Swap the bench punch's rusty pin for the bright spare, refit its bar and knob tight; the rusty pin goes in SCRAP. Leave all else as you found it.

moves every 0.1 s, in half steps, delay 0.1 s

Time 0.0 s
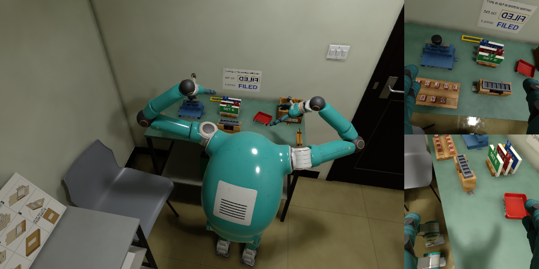C545 R591759541435564540548494588126t500425646i512574647m488574647e681771495 L488728556522566571598487482126t500575645i512426647m488426647e418737518

hold
R500496500e502492494 L500496500
R500484500e504474484 L499486497e500486496
R501472498e506456479 L499472497e499474493
R499460497e504446480 L499460497e500464496
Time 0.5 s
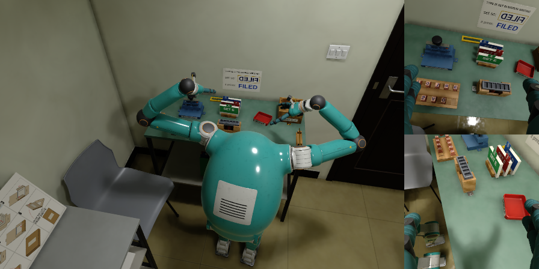C545 R591757541435564540548494588126t500425646i512574647m488574647e682768494 L487725555522566571597487482126t500575645i512426647m488426647e418736518

R499452497503500499500e502442486 L501452498503500499500e500456500
R500452500e500444485 L501452498e498454495
R500454500e500446485 L499456497e497454490
R500456500e500450485 L499458497e496456488
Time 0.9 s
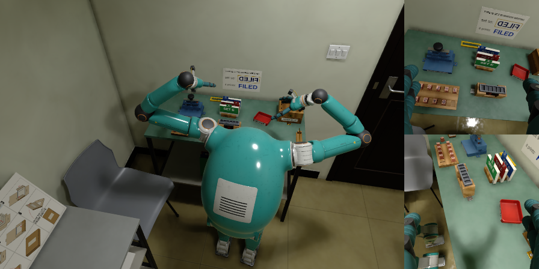C545 R591746540435564541548493588126t500425646i512574647m488574647e682756490 L487715555522566572597487482126t500575645i512426647m488426647e418727517

R500458500e497452486 L500458500e496456488
R499458497e498452484 L500458500e495454485
R499458497e496452483 L499458497e494454483
R500458500503500499500e497452481 L499458497502500501500e494454478
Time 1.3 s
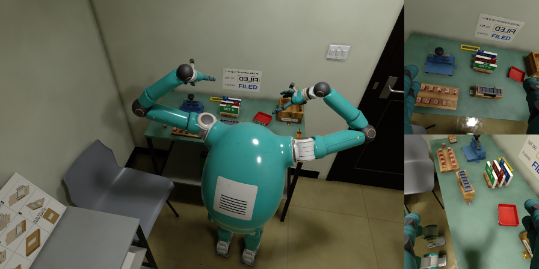C545 R591736540435564541548493588126t500425646i512574647m488574647e682745487 L487705554522566572597487482126t500575645i512426647m488426647e417717514

R500460500e496454483 L501460498e492454477
R501460498e494454483 L501460498e493454475
R500464500e494458483 L500464500e491456475
R500466500e492460482 L500466500e492456473
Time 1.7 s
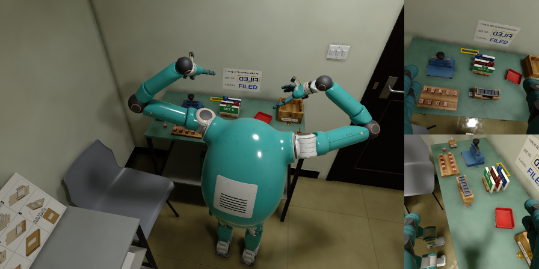C545 R591727540435564542548492587126t500425646i512574647m488574647e681734483 L487696554522565573597487482126t500575645i512426647m488426647e416706509

R500468500e491460479 L501468503e491452470
R501476503497500501500e490466477 L500474504498500499500e490450466
R502490505e489476478 L501486507e492456467
R504504506496500500500 L503500508497500501500e498476480
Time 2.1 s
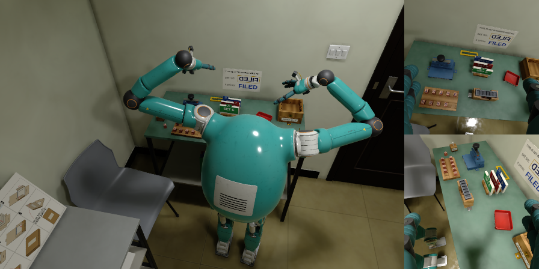C545 R591721540435564541548493588126t500425646i512574647m488574647e679726479 L487690555522565572597487482126t500575645i512426647m488426647e414696503

R501508503 L504506506e502492494
hold
hold
hold
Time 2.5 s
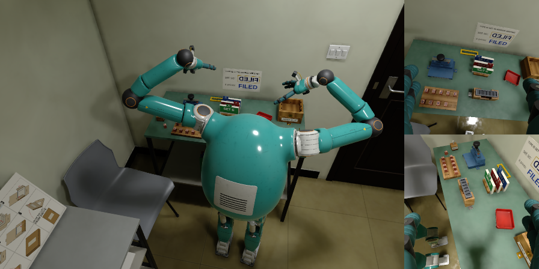C545 R591722541434564539548495588126t500425646i512574647m488574647e678725478 L488691556522567571598487482126t500575645i512426647m488426647e414692501

hold
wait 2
R500498500
R500498500
hold
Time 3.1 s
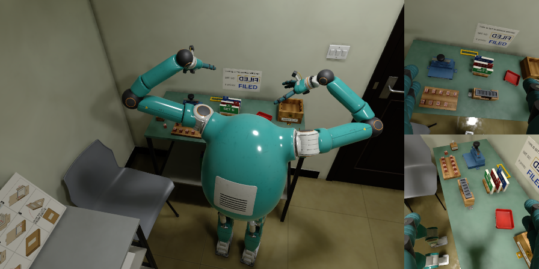C545 R591722541435564540548494588126t500425646i512574647m488574647e678725478 L488691556522566572598487482126t500575645i512426647m488426647e414692501

hold
B500501505
B500502512
B501504520
B501505528
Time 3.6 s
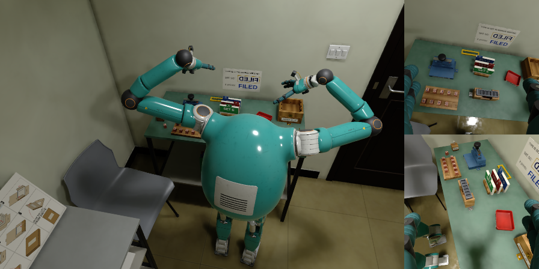C545 R590722542434564539546494589126t500425646i512574647m488574647e677725480 L486691555521566572598487484126t500575645i512426647m488426647e413692498

B501507536
B501508543
B502509550
B502510556
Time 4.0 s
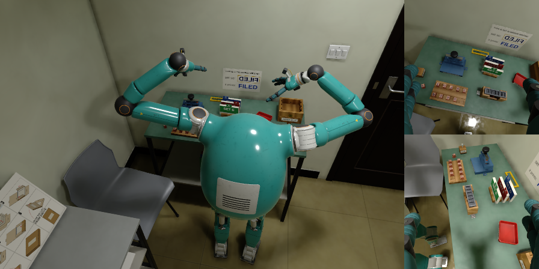C545 R579722548430564531537494593126t500425646i512574647m488574647e673725496 L474691550513566574599487494126t500575645i512426647m488426647e407692486

B502512562
B502513567
B502513571
B501514574
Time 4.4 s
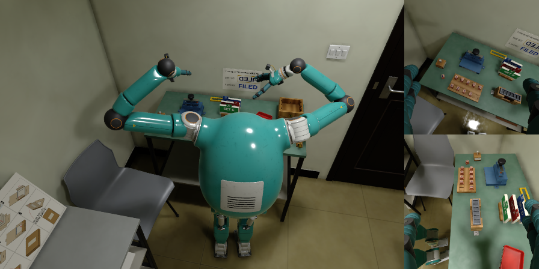C545 R558722556426564518519494598126t500425646i512574647m488574647e660725522 L455691539499566575598487513126t500575645i512426647m488426647e401692463

B501515578
B502515580
B502515581
B502515582
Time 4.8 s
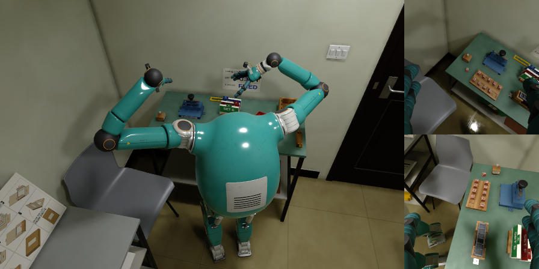C545 R531722560423564500495494600126t500425646i512574647m488574647e638725551 L435691519482566573593487535126t500575645i512426647m488426647e400692433

B502515582
B502515581
B502515579
B502514576
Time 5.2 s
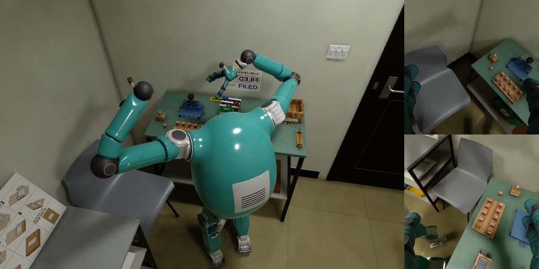C545 R502722557426564481470494595126t500425646i512574647m488574647e607725575 L419691494464566566581487557126t500575645i512426647m488426647e407692402

B502513573
B501513569
B501512564
B502511558
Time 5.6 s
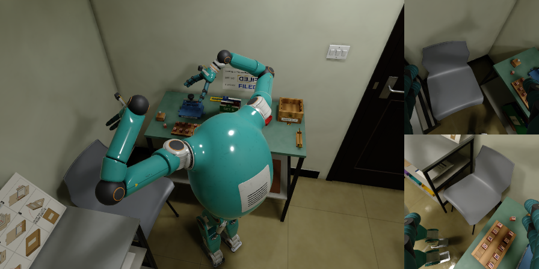C545 R479722550431564466452494587126t500425646i512574647m488574647e576725590 L411691471452566557568487572126t500575645i512426647m488426647e419692376

B502510552
B501508546
B501507539
B501506532
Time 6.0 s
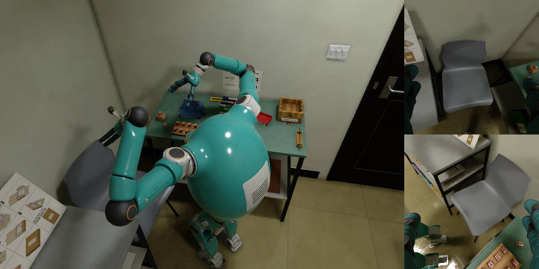C545 R460722539439564454436494577126t500425646i512574647m488574647e551725596 L407691449442566547553487584126t500575645i512426647m488426647e431692359

B501504524
B501503516
B500502508
hold
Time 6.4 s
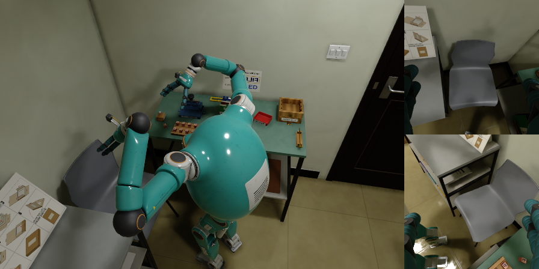C545 R453722533442564450431494572126t500425646i512574647m488574647e539725597 L408691440438566543547487587126t500575645i512426647m488426647e438692352

hold
hold
hold
hold
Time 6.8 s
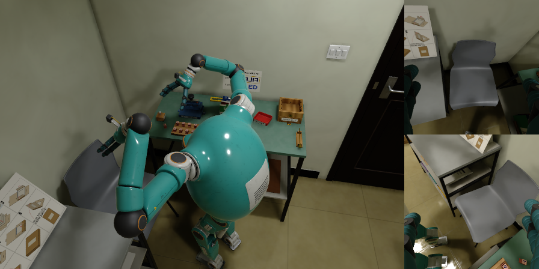C545 R453722533443564449430494571126t500425646i512574647m488574647e539725597 L408690438438566542546487588126t500575645i512426647m488426647e439692351

hold
R501502503499502497500t500501500i500499500m500499500 L498504499t500499500i500501500m500501500
R503508519496508490500t500509500i500491500m500491500 L483522500490506503500t500491500i500509500m500509500
R506514537492516482500t500512500i500488500m500488500 L463542500481510505500t500488500i500512500m500512500
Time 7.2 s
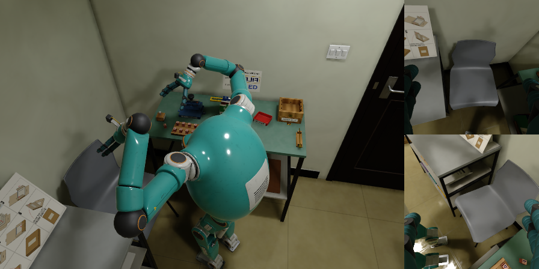C545 R453722533443564449430494572126t500425646i512574647m488574647e539725597 L408691439438566542546487588126t500575645i512426647m488426647e439693351

R510520556489524474500t500511500i500489500m500489500 L448560500475514507500t500489500i500511500m500511500
R511526567488530467500t500508499i500490499m500490499 L440572499471518508500t500492500i500511500m500511500
R513528570488534465500t500507500i500489500m500489500 L435576500468520509500t500493500i500511500m500511500
R514528573488536465500t500506500i500489500m500489500 L435578500468520509500t500494500i500511500m500511500
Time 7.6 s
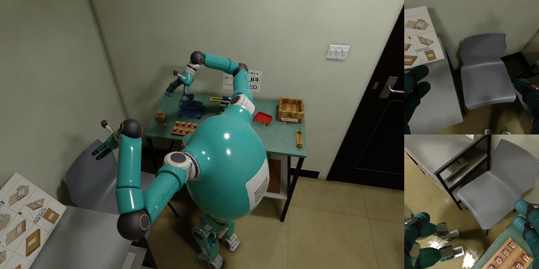C545 R454726542447570453442510581107t500437646i512561647m488561647e545723597 L399701439439570537554502584107t500563646i512439647m488439647e441694350

R514528573488536465500t500506500i500488500m500488500 L435578500469522507500t500494500i500511500m500511500
R514528573490538466500t500507500i500489500m500489500 L435576500467522506500t500494500i500511500m500511500
R512528572491540468500t500508500i500489500m500489500 L435576500467520506500t500493500i500511500m500511500
R511528574493540469500t500508500i500490500m500490500 L435576500470520505500t500492500i500511500m500511500
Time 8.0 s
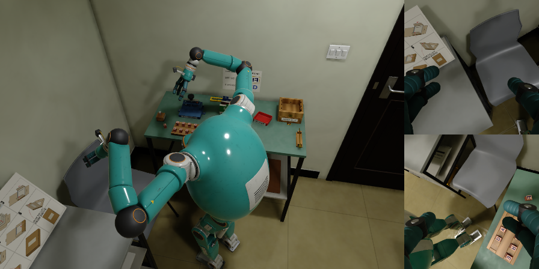C545 R458733560456580460475532592083t500446646i512546647m488546647e550719596 L383720438440575528567527569084t500554646i512453647m488453647e438692352

R513528574493540469500t500509500i500495500m500495500 L435576501471522503500t500491500i500511500m500511500
R514528573495542470500t500509500i500496500m500496500 L435576501468522504500t500491500i500505500m500505500
R512530572497542471500t500509500 L435576500468522504500t500491500i500505500m500505500
R512528572496542472500t500501500i500496500m500496500 L435576500469522502500t500491500
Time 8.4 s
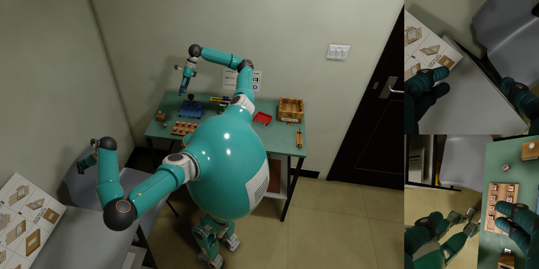C545 R461739577464588468512538591065t500456646i512538647m488538647e551717596 L368737438442579519576543549063t500545646i512465647m488465647e428691357

R512528572498544473500t500508499i500490499m500490499 L437576500471522501500t500498499i500503499m500503499
R514530573500544474500t500503499i500498499m500498499 L440572499471522501500t500490498i500510498m500510498
R513528570501544477500t500503500i500502500m500502500 L451558499476518501500t500498500i500501500m500501500
R513528570501546477500 L465542501485512500500t500490498i500506499m500506499
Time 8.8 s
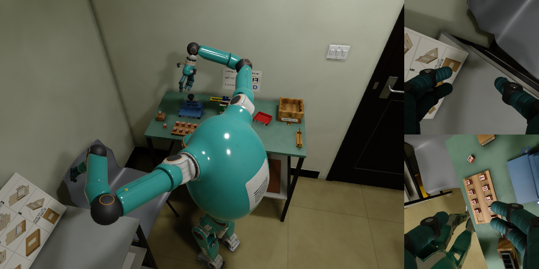C545 R464746593474594476549534580051t500463645i512531646m488531646e549716596 L354754438444582511581553524051t500537645i512469646m488469646e416695364

R513530568503546477500 L483522500491506501500t500500501i500496501m500496501
R512534565505544478500 L494506500
R510536560506544481500 L500500500
R510538556505544483500 Lt500501500
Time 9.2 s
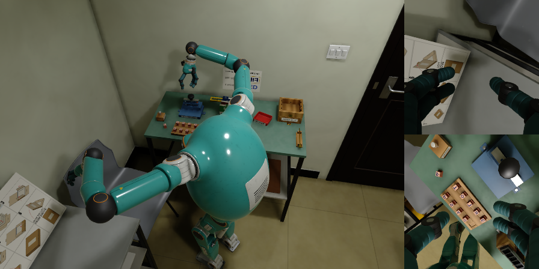C545 R466753608484597485578522558055t500463646i512535647m488535647e545717597 L349760438444583507583554515045t500532645i512470646m488470646e411698366

R508542549507544483500
R506544543509542484500
R506546539508540486500
R506546533509538489500
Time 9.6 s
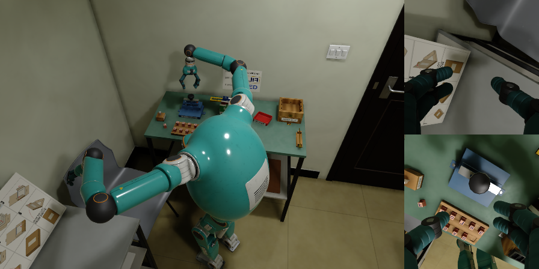C545 R468762620493600493595509530055t500463646i512535647m488535647e541719597 L349760438444583507582555515048t500533645i512468647m488468647e412698366

R505542524508532490500
R503532514506522491500
R500518506503512497500
hold
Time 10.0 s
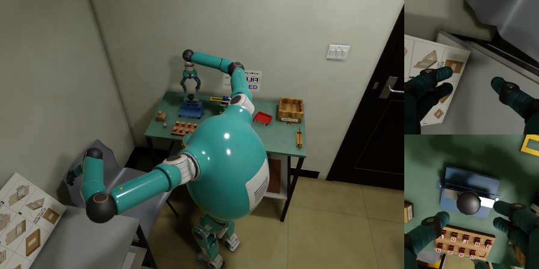C545 R470770625499600499600501508055t500463646i512535647m488535647e538722597 L349760438444583507582555515048t500533645i512468647m488468647e412698366

hold
hold
R495518496
R492538493
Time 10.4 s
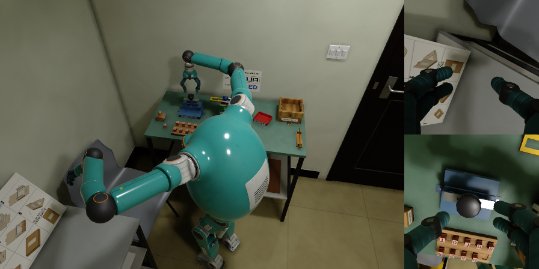C545 R470771626500600500600500505055t500463646i512535647m488535647e538722597 L349760438444583507582555515048t500533645i512468647m488468647e412698366

R492546493e498514499
R494544493e498512499
R497538497
R501532498
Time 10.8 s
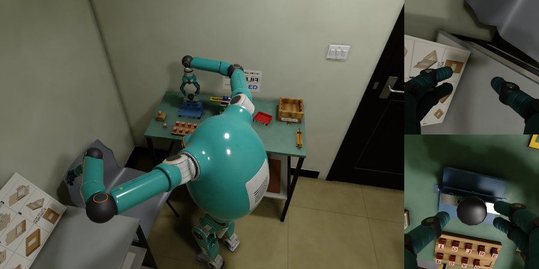C545 R468779624500600500600500505055t500463646i512535647m488535647e538725597 L349760438444583507582555515048t500533645i512468647m488468647e412698366

R500516500
R500504500
hold
R500500500
Rt500504500i500496500m500496500
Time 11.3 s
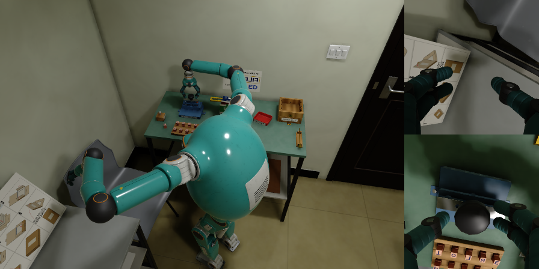C545 R468784624500600500600500505055t500463646i512535647m488535647e538727597 L349760438444583507582554515048t500533645i512468647m488468647e411698366

Rt500505500i500495500m500495500
Rt500505500i500495500m500495500
Rt500505500i500495500m500495500
Rt500505500i500495500m500495500
Rt500506500i500495500m500495500
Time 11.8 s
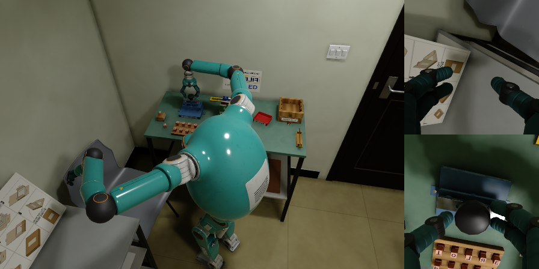C545 R468784624500600500600500505045t500468646i512530647m488530647e538727597 L349760438444583507582555515048t500533645i512468647m488468647e412698366

Rt500506500i500495500m500495500
Rt500501500i500499500m500499500
Rt500510497i500492498m500492498
Rt500520492i500484495m500484495
R500500500500498500500t500528489i500478493m500479493
R500500500500490500500
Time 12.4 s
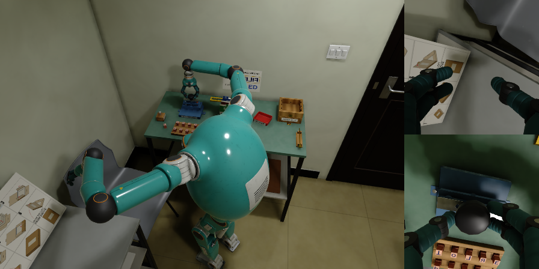C545 R468784624500600500600500505036t500473645i512526647m488526647e538727597 L349760438444583507582554515048t500533645i512468647m488468647e412698366

R500500500500480500500t500527489i500479493m500479493
R500500500500464500500
R500500500500448500500
R500500500500426500500
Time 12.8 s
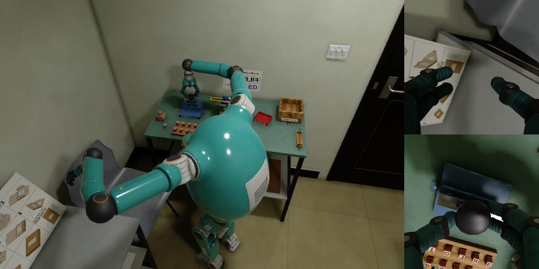C545 R468784624500600500598500520035t500474645i512526646m488526646e538728597 L349760438444583507582555515048t500533645i512468647m488468647e411698366

R502500501500406500500
R502500501500398500500
R499500502500398500500e499492502
R499500502500398500500
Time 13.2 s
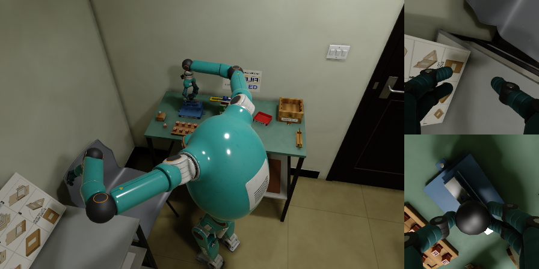C545 R468784624500600500572500569035t500474645i512526646m488526646e538728597 L349760438444583507582555515048t500533645i512468647m488468647e411698366

R499498502500396500500
R499500502500396500500
R499500502500398500500
R499500502500398500500
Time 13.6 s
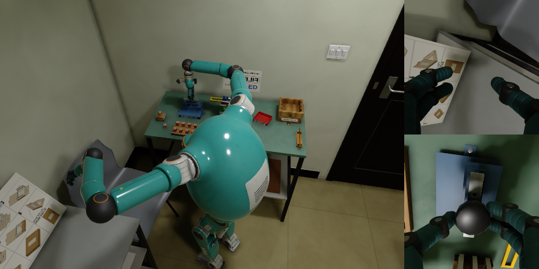C545 R468784624500600500494500600035t500474645i512526646m488526646e538727597 L349760438444583507582555515048t500533645i512468647m488468647e412698366

R497500503500396500500
R497500503500396500500e498492499
R497498501500398500500
R497498501499398502500
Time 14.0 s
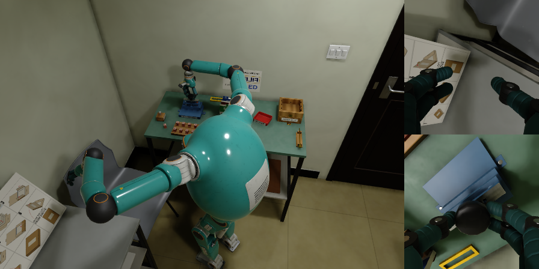C545 R468784624501600500426500567035t500474645i512526646m488525646e538726597 L349760438444583507582555515048t500533645i512468647m488468647e412698366

R497500501499396502500
R496500500500396500500
R496498500500396500500
R496498500500396500500
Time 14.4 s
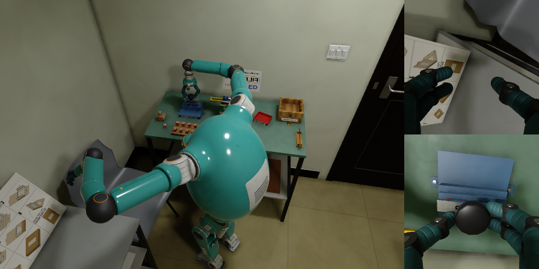C545 R468784624500600500400500505035t500474645i512526646m488526646e538726597 L349760438444583507582555515048t500533645i512468647m488468647e411698366

R496500498500398500500
R496498498500398500500e497494501
R496498498498396499500
R496498498500396500500
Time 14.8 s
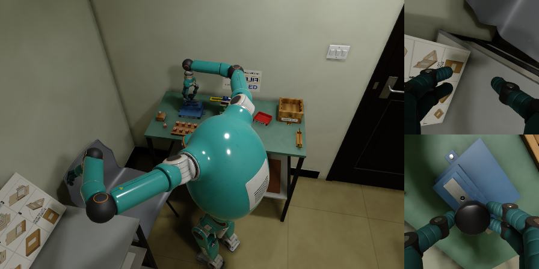C545 R468784624500600500432500427035t500474645i512526646m488525646e538726597 L349760438444583507582555515048t500533645i512468647m488468647e412698366

R496498498500396500500
R497498497500396500500
R497498497500398500500
R499500497500398500500e500492500
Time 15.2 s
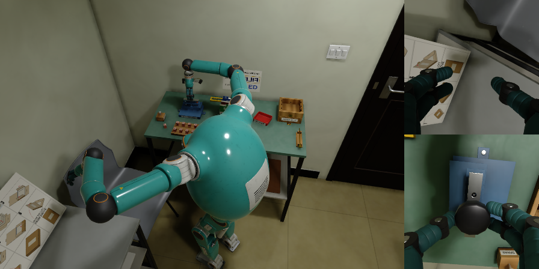C545 R468784624500600500503500400035t500474645i512526646m488525646e538726597 L349760438444583507582555515048t500533645i512468647m488468647e412698366

R499498497500396500500
R499498497498396499500
R499500497498404499500
R499498497500440500500
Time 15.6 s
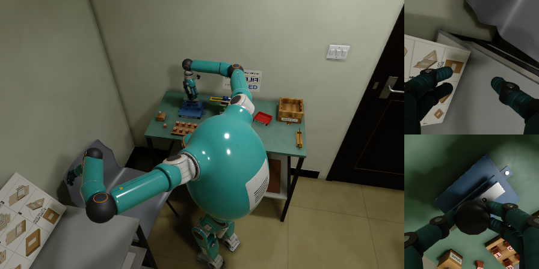C545 R468784624500600500565500424035t500474645i512526646m488525646e538725597 L349760438444583507582555515048t500533645i512468647m488468647e411698366

R501498498500478500500
hold
hold
R501500498500504500500t500520493i500484496m500484496
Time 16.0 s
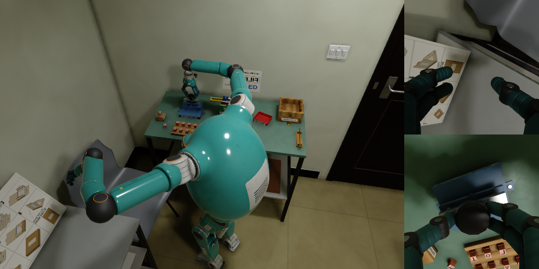C545 R468784624500600500588500453035t500474645i512526646m488526646e538725597 L349760438444583507582554515048t500533645i512468647m488468647e412698366

R501500498500506500500t500507498i500495499m500494499
R501500498500514500500t500499500i500501500m500501500
R501500498500530500500t500498500i500502500m500502500
R500500500500562500500t500498500i500503500m500503500
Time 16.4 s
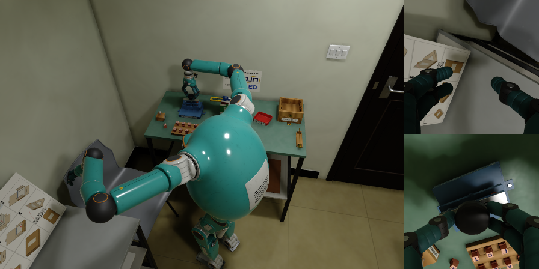C545 R468784624500600500585500448037t500472645i512526647m488526647e538726597 L349760438444583507582555515048t500533645i512468647m488468647e412698366

R500500500500592500500t500497500i500504500m500504500
R500500500500606500500t500496500i500504500m500504500e500496500
R500500500500608500500
R500498500502608501500
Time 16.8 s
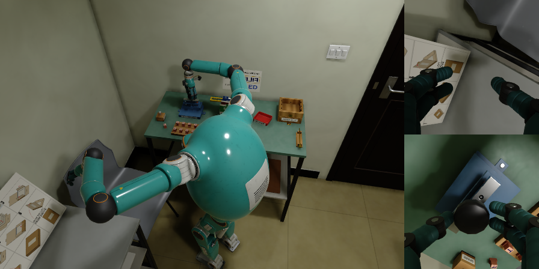C545 R468784624500600500540500408044t500469645i512530647m488530647e538726597 L349760438444583507582555515048t500533645i512468647m488468647e411698366

R500500500500608500500
R500500500500608500500
R500502500500608500500e499498502
R500500500500608500500
